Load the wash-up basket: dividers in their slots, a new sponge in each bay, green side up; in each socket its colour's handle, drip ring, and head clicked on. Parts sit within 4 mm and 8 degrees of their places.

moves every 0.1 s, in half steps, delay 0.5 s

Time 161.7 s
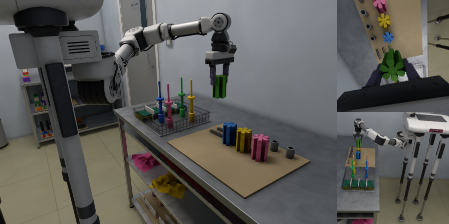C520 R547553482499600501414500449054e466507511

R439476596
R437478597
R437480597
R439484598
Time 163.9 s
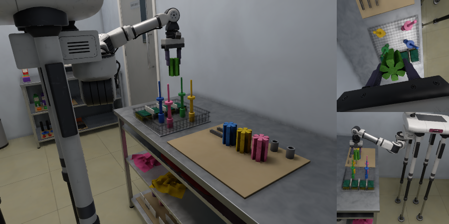C520 R505542548499600500414499449054e426512516

R507524505
R502528501
R500538500
R498546499
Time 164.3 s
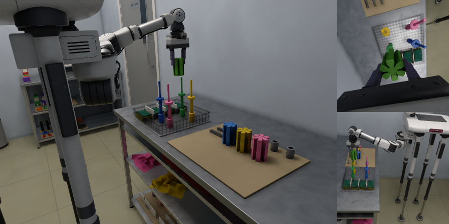C520 R512543551499600500414499448054e434511517

R500548500
R500546500
R499544502
R499544502
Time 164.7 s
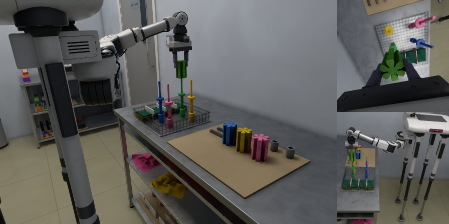C520 R515547553499600501414500448054e436513517

R499536502
R500536500
hold
R501538503
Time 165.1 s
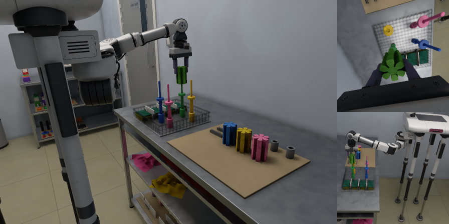C520 R515555552499600502414500449054e434517518

hold
hold
R500520504
R500504504
